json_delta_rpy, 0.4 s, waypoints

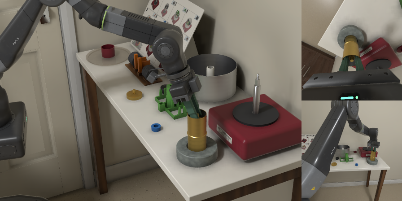R 701 -345 923, 31 -17 -93, 48 88 0, 19. Base. Camera 387 -1557 1683, 13 86 -49, 98 -17 -5

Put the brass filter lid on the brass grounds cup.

{"arm": {"position": {"x": -4.0, "y": 10.7, "z": 34.2}, "rotation": {"roll": 0.0, "pitch": 0.0, "yaw": 1.0}}, "base": {"forward": 0.2, "left": 0.1, "turn_left": 0.0}}
